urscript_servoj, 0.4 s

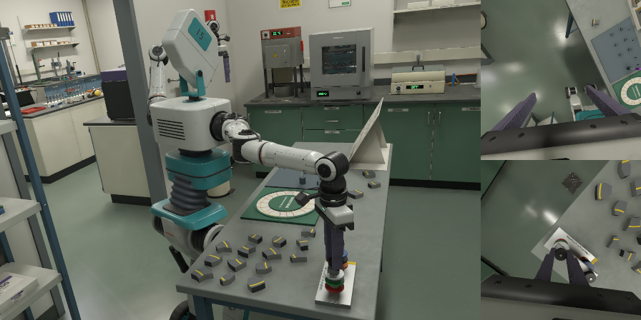R joints 85 133 -90 41 -86 91 123, -175 -780 931, 0 0 -100, 57 82 0, 29. L joints 157 24 -137 67 -35 107 -155, 437 243 1277, 0 0 -100, 0 -100 0, 128. Torso joints 346. Base. Camera -918 -1236 1519, 66 67 -32, 69 -72 -10
servoj([1.4899, 2.3179, -1.5637, 0.7184, -1.4977, 1.5817, 2.1523]) # right
rq_move(198) # right
servoj([2.7333, 0.4152, -2.3930, 1.1611, -0.6030, 1.8738, -2.6969]) # left
rq_move(0) # left
set_torso([0.346])
set_base([0.000, 0.000, 0.0000])

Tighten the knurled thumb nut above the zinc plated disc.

servoj([1.4778, 2.3199, -1.5594, 0.7240, -1.4887, 1.5817, 2.7936]) # right
rq_move(178) # right
servoj([2.7311, 0.4085, -2.3914, 1.1432, -0.6016, 1.8851, -2.7023]) # left
set_torso([0.343])
set_base([0.000, 0.000, 0.0001])
